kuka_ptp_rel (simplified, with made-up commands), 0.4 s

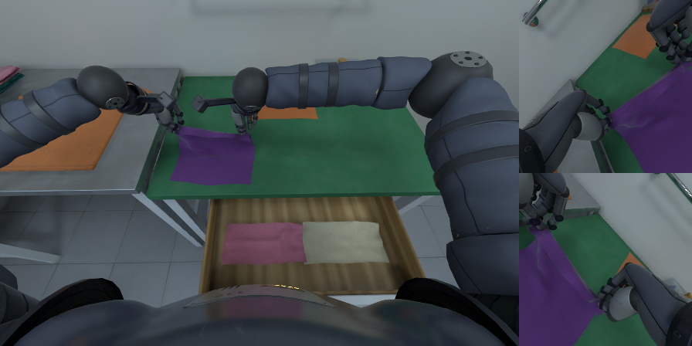R joints 93 15 -97 100 55 -73 78, 541 54 849, 0 0 -100, 97 25 0, 0, tips 15 33 123, 21 47 124, 5 45 125, -13 47 122, -28 49 109. L joints 72 63 -72 116 59 -68 45, 537 246 855, 0 0 -100, -98 19 0, 0, tips 22 -51 119, 24 -60 126, 5 -36 120, -12 -47 122, -28 -49 110. Torso joints 565. Base. Head 0 57. Camera 120 0 1263, 54 0 -84, 0 -100 0

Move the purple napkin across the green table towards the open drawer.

R: PTP_REL {A1 -0.96, A2 0.40, A3 -0.64, A4 3.55, A5 -2.06, A6 -1.37, A7 3.20}
L: PTP_REL {A1 -0.89, A2 1.63, A3 -1.86, A4 2.64, A5 -2.01, A6 1.52, A7 2.28}
SET_torso({t1 1.4})
